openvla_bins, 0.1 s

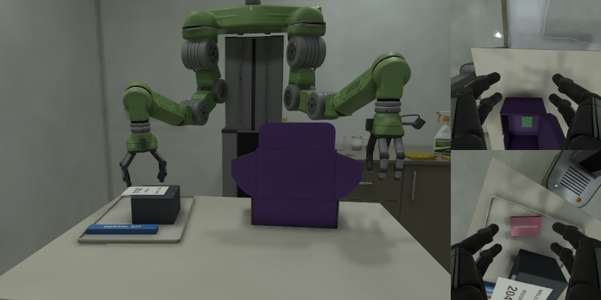R -252 90 1031, 3 98 21, 93 -10 35, 83, tips 18 -49 147, 18 49 147, -18 49 147, -18 -49 147. L 410 53 858, 1 99 17, -14 17 -98, 80, tips 18 48 147, 18 -48 147, -18 -48 147, -18 48 147. Base. Camera 341, 0 -99 -17

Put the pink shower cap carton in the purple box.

128 131 129 128 128 128 168 128 128 128 128 128 128 128 128 128 128 128 128 128 128 128 128 128 128 163 128 128 128 128 128 128 128 128 128 128 128 128 128 128 128
